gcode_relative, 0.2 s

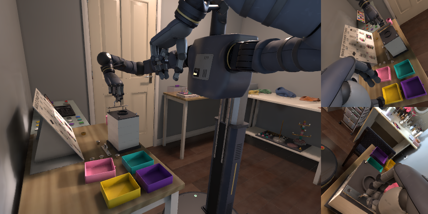R 469 -206 233, -1 -1 -100, -26 96 -1, 0, tips 15 38 123, 24 54 125, 6 53 125, -10 42 56, -22 42 51. L 420 249 397, 0 0 -100, -34 94 0, 26, tips 15 -26 124, 24 -67 125, 6 -67 125, -10 -40 66, -21 -39 60. Base. Camera 649 680 437, -41 -87 -26, -91 42 3

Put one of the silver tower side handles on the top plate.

T1 G91 G1 X-0.1 Y0.3 Z-2.1 A0.5 B0.1 C0.0 S0.0
